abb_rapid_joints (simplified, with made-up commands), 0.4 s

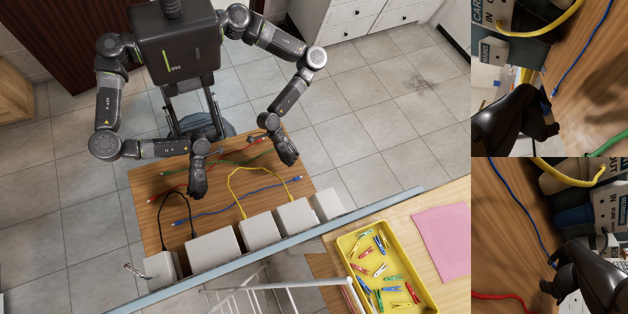R joints 78 24 -102 103 29 -97 72, 490 -130 56, 5 -51 -86, 100 6 3, 21, tips 15 22 124, 15 72 125, 6 43 74, -10 40 66, -21 39 60. L joints 65 53 -87 112 19 -82 57, 489 303 55, 7 48 -87, -100 5 -5, 20, tips 15 -22 124, 15 -72 125, 6 -44 74, -10 -40 66, -22 -39 59. Torso joints 292. Base. Camera 777 -79 1048, -35 15 -93, 35 94 2
T_ROB_R: MoveAbsJ [77.6,23.9,-102.2,102.9,28.6,-96.6,72.4], v10, fine, tool0;
T_ROB_R: g_MoveTo 20.5;
T_ROB_R: Set_thumb [15.2,22.2,124.3];
T_ROB_R: Set_index [15.5,71.9,125.2];
T_ROB_R: Set_middle [6.5,43.5,74.2];
T_ROB_R: Set_ring [-10.3,39.8,66.1];
T_ROB_R: Set_little [-21.2,39.2,59.6];
T_ROB_L: MoveAbsJ [64.8,53.5,-86.8,112.2,18.6,-81.9,57.0], v10, fine, tool0;
T_ROB_L: g_MoveTo 20.3;
T_ROB_L: Set_thumb [15.0,-22.4,124.2];
T_ROB_L: Set_index [15.3,-71.8,125.5];
T_ROB_L: Set_middle [6.4,-43.6,74.2];
T_ROB_L: Set_ring [-9.9,-40.2,66.2];
T_ROB_L: Set_little [-21.6,-39.4,59.2];
Set_torso [292.4];
Set_base [0.0,0.0,0.0];

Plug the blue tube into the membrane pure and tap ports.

T_ROB_R: MoveAbsJ [79.6,27.7,-102.2,92.2,30.0,-85.5,65.9], v300, fine, tool0;
T_ROB_R: g_MoveTo 20.9;
T_ROB_R: Set_thumb [15.2,22.3,124.3];
T_ROB_R: Set_index [15.4,71.6,125.2];
T_ROB_R: Set_middle [6.5,43.6,74.4];
T_ROB_R: Set_ring [-10.4,39.7,66.1];
T_ROB_R: Set_little [-21.6,39.3,59.9];
T_ROB_L: MoveAbsJ [68.4,42.4,-86.9,96.4,21.7,-81.4,53.6], v200, fine, tool0;
T_ROB_L: g_MoveTo 20.4;
T_ROB_L: Set_thumb [14.9,-22.5,124.2];
T_ROB_L: Set_index [14.5,-72.1,125.5];
T_ROB_L: Set_middle [6.3,-43.7,74.4];
T_ROB_L: Set_ring [-9.9,-40.2,66.3];
T_ROB_L: Set_little [-21.2,-38.9,59.2];
Set_base [-0.2,0.0,0.0];
